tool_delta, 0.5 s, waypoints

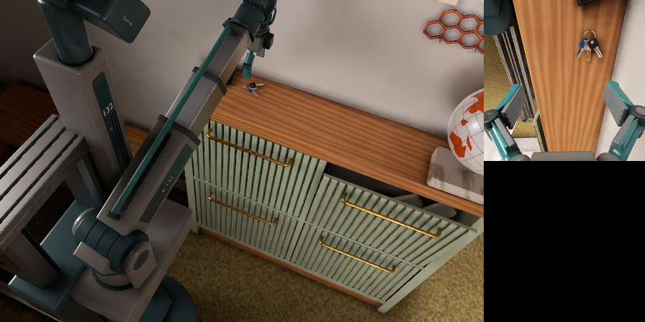R 79 850 969, 0 100 0, 40 0 92, 96. Base. Camera 2031, 4 81 58, 100 -5 0

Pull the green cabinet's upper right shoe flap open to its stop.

R501500500500500500500 B522500500
